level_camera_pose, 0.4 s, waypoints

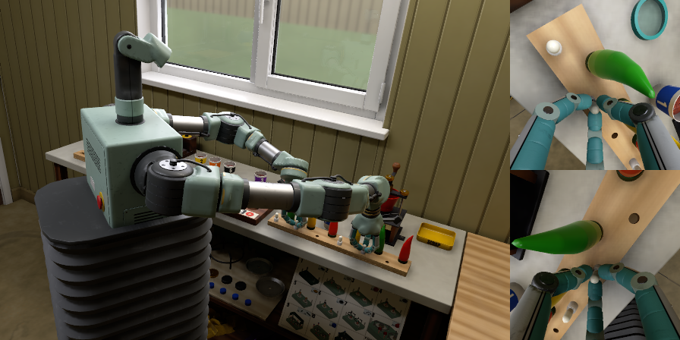R 408 763 1124, 12 97 21, -49 25 -83, 9, tips 0 -12 147, 11 7 147, -11 6 147. L 201 763 1248, 17 95 28, 48 -33 81, 9, tips 0 11 148, 11 -7 147, -12 -7 147. Base. Camera 809, 3 42 91, 100 -7 0
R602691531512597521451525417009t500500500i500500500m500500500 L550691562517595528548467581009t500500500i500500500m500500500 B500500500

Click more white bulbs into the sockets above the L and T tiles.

R602679531513597521450525417011t500523486i472484478m529484477 L550677562517594528549467581016t500477484i472516477m527516478
